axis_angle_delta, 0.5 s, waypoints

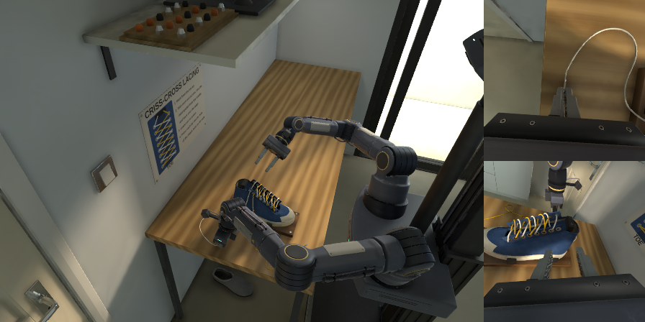R 553 -148 185, 40 78 -48, 87 -15 47, 42. L 635 158 31, 25 -2 -97, -8 -100 0, 2. Base. Camera 363 818 1047, 21 -73 -65, -96 -28 0

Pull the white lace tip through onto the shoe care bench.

right position: 0.6 2.0 -1.8; rotation: 0.22 -0.63 0.75 9.5
left position: 0.0 0.0 0.0; gripper: 0.3
base: 0.0 0.0 0.0
